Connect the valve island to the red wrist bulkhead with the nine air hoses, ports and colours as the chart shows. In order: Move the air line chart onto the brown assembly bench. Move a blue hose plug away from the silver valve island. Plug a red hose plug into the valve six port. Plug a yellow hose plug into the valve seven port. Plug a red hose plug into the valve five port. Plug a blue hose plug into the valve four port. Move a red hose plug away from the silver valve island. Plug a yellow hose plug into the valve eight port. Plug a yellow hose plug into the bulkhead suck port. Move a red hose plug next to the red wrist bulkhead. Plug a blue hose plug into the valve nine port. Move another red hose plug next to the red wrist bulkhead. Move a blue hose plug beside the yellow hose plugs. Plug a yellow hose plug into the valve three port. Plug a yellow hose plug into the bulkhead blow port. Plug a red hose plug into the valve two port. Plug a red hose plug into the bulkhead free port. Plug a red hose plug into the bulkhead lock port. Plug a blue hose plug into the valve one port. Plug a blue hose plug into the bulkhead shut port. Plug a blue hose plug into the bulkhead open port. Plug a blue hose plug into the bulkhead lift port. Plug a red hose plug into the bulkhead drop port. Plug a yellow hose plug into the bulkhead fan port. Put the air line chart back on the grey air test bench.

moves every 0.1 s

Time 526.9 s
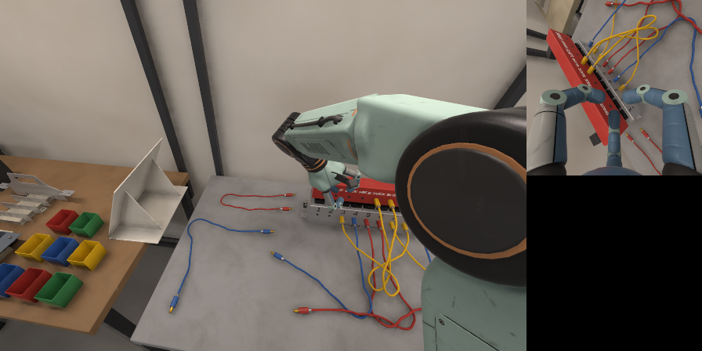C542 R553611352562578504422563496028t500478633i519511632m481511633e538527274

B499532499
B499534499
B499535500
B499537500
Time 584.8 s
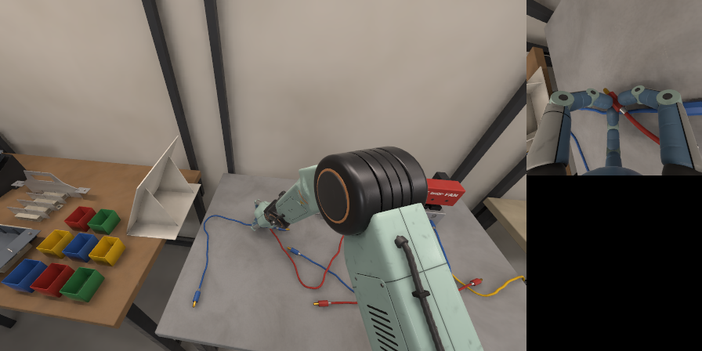C542 R494670381471578556536563431012t500489629i514506632m486506632e529551298

R500485504504497501500t500503499i489496493m511496493
R501472505505495503500m511496492
R501459502506492504500
R501458496504492503500t500502499
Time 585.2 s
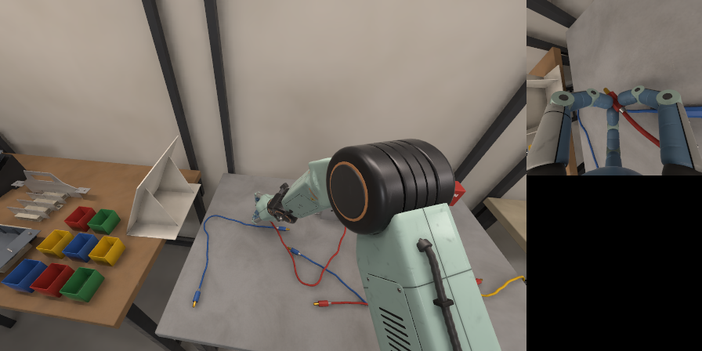C542 R494658382464572559539569439011t500489629i514506632m486506632e532545293

R500469489499495501500
R505476486497500497500i490497494m511496493
R516473489499506490500t500501500m510497493
R521471494501509487500
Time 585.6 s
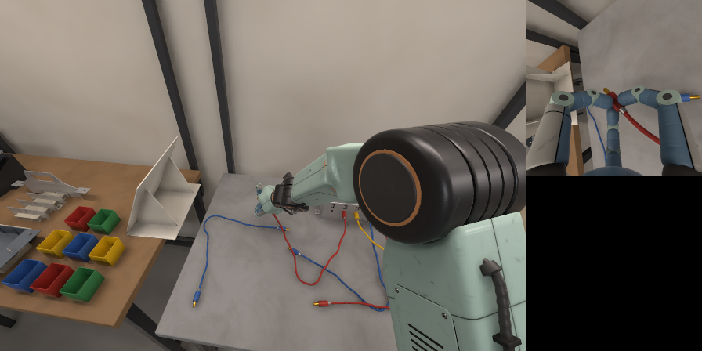C542 R497644377468575558543566438011t500489629i514506632m486506632e535535284

R517477495502508489500
R514481496502506491500
R513483497503505492500
R513483497503505492500
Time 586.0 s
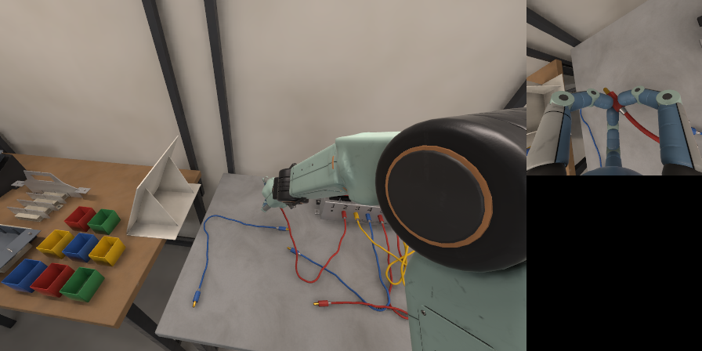C542 R504636376483577562545562436011t500489629i514506632m486506632e535528276

R515476497505507492500
R519464499509511492500
R524458499512512494500
R530459498513511496500
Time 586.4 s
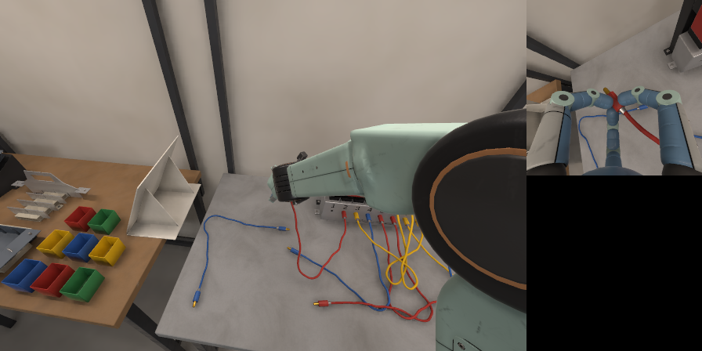C542 R514620375502569572544565437011t500489629i514507632m486505632e537523267

R538468493512510496500i491497494
R546482485507509496500t500500501
R551492480504508496500
R553498478502508496500
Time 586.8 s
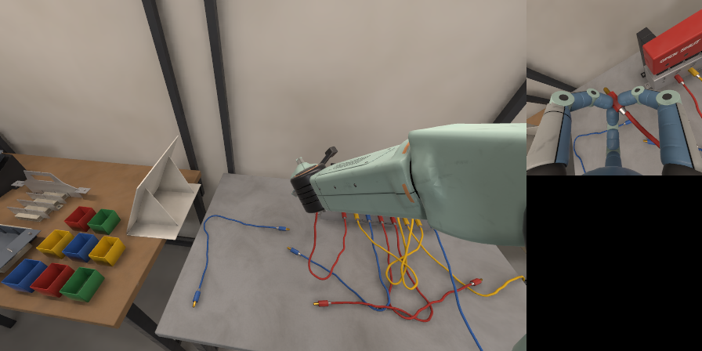C542 R530611371514559579540570440011t500489629i513507632m486505632e543517257

R553501479502508496500m510498493
R554501482502509495500
R554501488502509495500
R556502495502509495500
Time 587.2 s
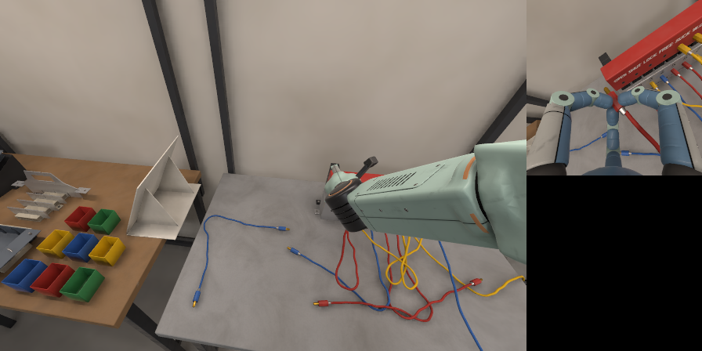C542 R557610362529555579536570438011t500489630i513507632m486505632e547515251

R556507498502509495500
R555513496500509495500
R552521495499508495500
R548528496498506496500
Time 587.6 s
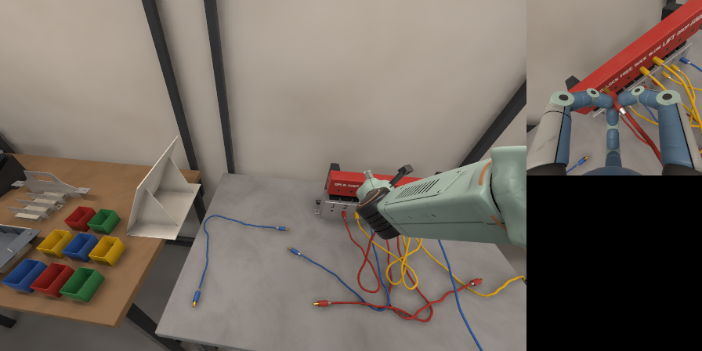C542 R579614360540552575533568435011t500489630i513507632m486505632e551517257

R539535501498504497500
R525539509
R513537511500501499500m511499493
R506528509t500501500
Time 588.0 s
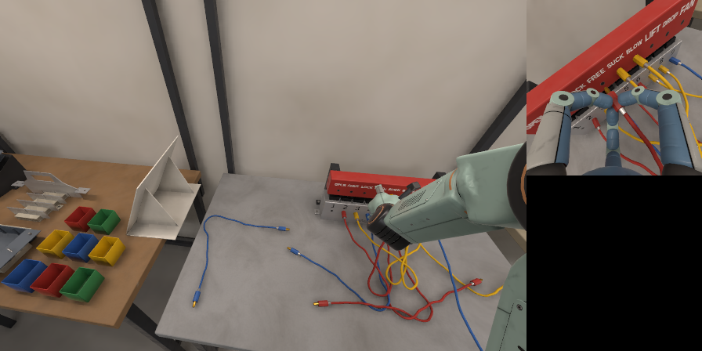C542 R594630361546552572533566432012t500489630i513507632m486505632e556525272

R502516505500500500500
R500507502
hold
hold
Ri491496494
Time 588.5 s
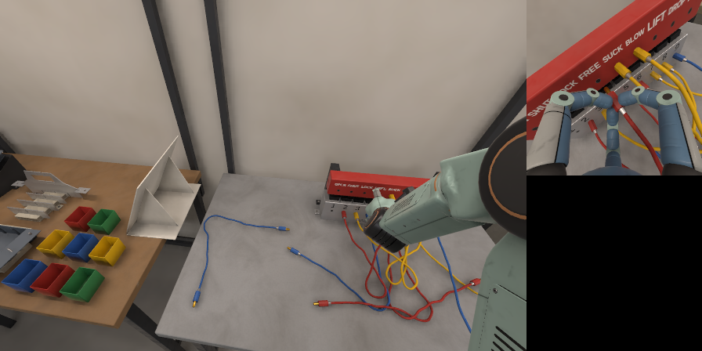C542 R595636363546551572533566432012t500489630i514507632m486505632e557528276

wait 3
Rm512499493
R500499502
R500499506
R500499509
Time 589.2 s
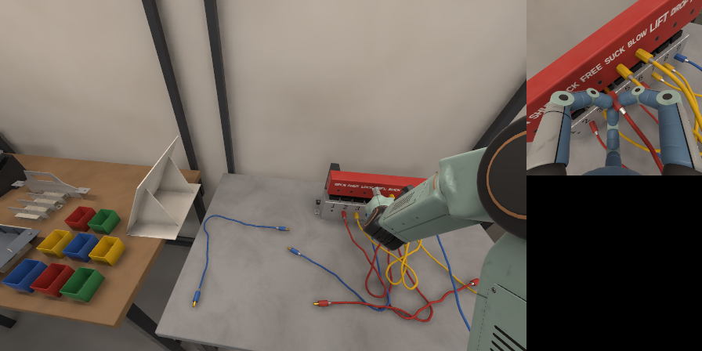C542 R595636365546552572532566432012t500489630i514507632m486505632e557528277

R500498511
R500500509
R501503506
R501504505m511499493
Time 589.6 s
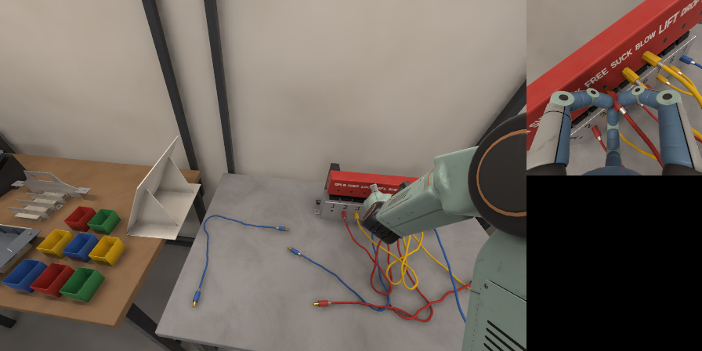C542 R595636368546552572532566432012t500489630i514507632m486506632e558530279

R500503504i491496494
R500503502
R500502502
R501501502
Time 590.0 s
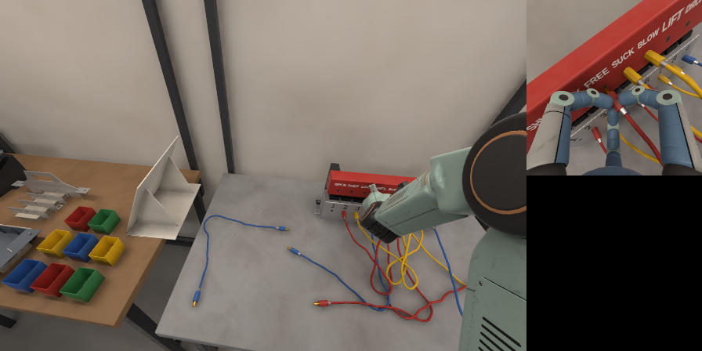C542 R595637370546551572532566432012t500489629i514507632m486506632e558531280

R501501503
R500500503m512499493
R500500503i490495493m512498492
hold
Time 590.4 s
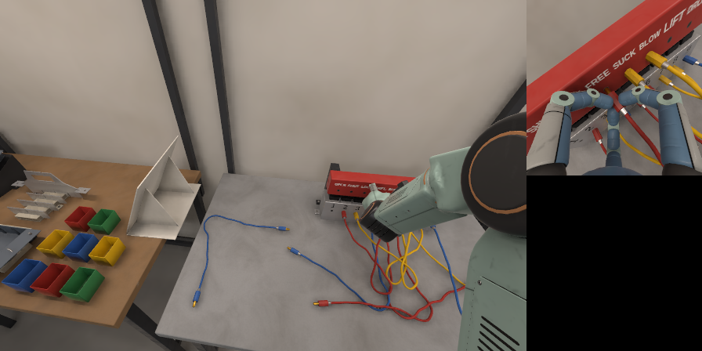C542 R595637371546551572532566432012t500489629i514507632m487506632e558531280

hold
Rt500502500i488493491m514497491
R501500503501499500500t500506497i483491485m519494485
R501500503504497499500i482490485m520493484
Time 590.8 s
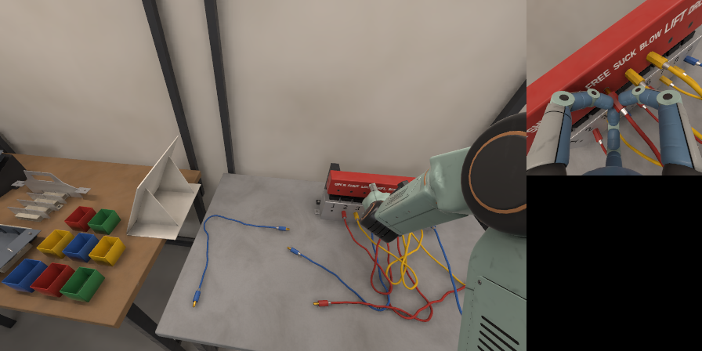C542 R595637371545550574533567434011t500490628i514507632m487507632e558531281

R501499502508495499500
R500498501510494499500t500505498
R500497501509493499500t500504499
R500498503506495499500i481492484
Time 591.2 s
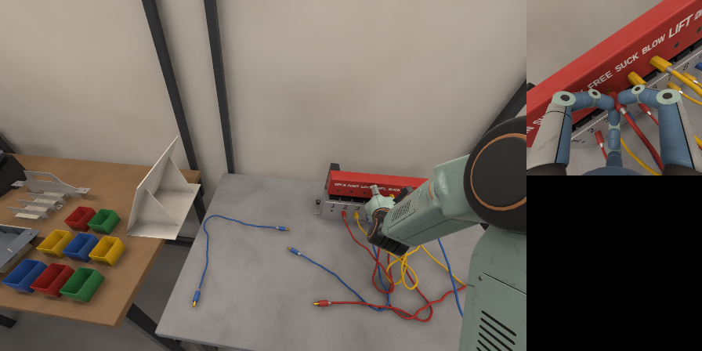C542 R595636371540540583540574445010t500491628i515505632m488507632e561533282

R499499506t500503499i481493486m517492486
R499499507i481494486
R500499507t500502500i481495486m516492487
Ri482495487
